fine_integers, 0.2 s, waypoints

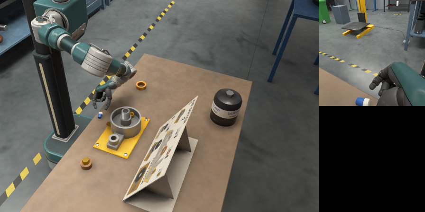R 319 -201 49, 12 -65 -75, -98 -19 1, 22, tips 15 20 125, 15 71 126, 6 44 74, -10 40 66, -21 39 60. Base. Camera 875 -1130 1053, -20 71 -68, 95 32 6
31947,-20118,4889,19896,-16430,7431,2237,1485,2020,12460,1513,7149,12568,647,4365,7440,-990,3993,6585,-2128,3878,5951,0,0,0

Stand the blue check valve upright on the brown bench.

32142,-20913,2940,19896,-16438,7416,1543,1485,2520,12461,1513,6549,12568,645,4367,7452,-991,3994,6599,-2082,3888,5897,-6,-3,-1
